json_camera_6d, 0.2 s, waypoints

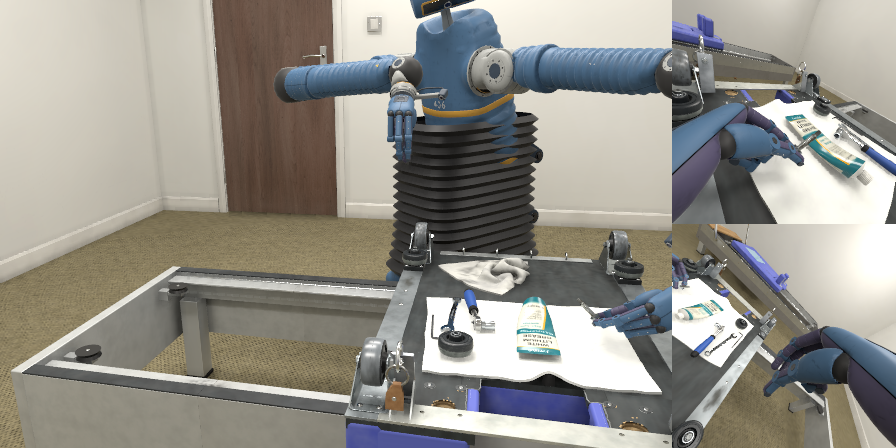R 166 -164 1363, -1 100 8, -25 7 -96, 22, tips 15 23 144, 24 60 142, 6 61 142, -8 31 70. L 502 182 1073, -73 36 58, 52 -24 82, 0, tips 18 -31 145, 16 -52 143, 7 -36 66, -10 -36 57. Camera 517, -2 -96 -27
{"right": {"position": [0.166, -0.164, 1.363], "rotation": [0.967, 0.026, -0.252, -0.254, 0.073, -0.965], "gripper": 0.022, "thumb": [0.015, 0.023, 0.144], "index": [0.024, 0.060, 0.142], "middle": [0.006, 0.061, 0.142], "ring": [-0.008, 0.031, 0.070]}, "left": {"position": [0.502, 0.182, 1.073], "rotation": [-0.432, -0.902, 0.010, 0.523, -0.242, 0.817], "gripper": 0.000, "thumb": [0.018, -0.031, 0.145], "index": [0.016, -0.052, 0.143], "middle": [0.007, -0.036, 0.066], "ring": [-0.010, -0.036, 0.057]}}

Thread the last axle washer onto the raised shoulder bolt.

{"right": {"position": [0.166, -0.164, 1.362], "rotation": [0.967, 0.025, -0.253, -0.254, 0.068, -0.965], "gripper": 0.022, "thumb": [0.015, 0.023, 0.144], "index": [0.024, 0.060, 0.142], "middle": [0.006, 0.061, 0.142], "ring": [-0.008, 0.032, 0.070]}, "left": {"position": [0.505, 0.188, 1.075], "rotation": [-0.438, -0.899, 0.013, 0.522, -0.243, 0.818], "gripper": 0.000, "thumb": [0.019, -0.054, 0.142], "index": [0.019, -0.029, 0.131], "middle": [0.007, -0.036, 0.066], "ring": [-0.010, -0.035, 0.058]}}
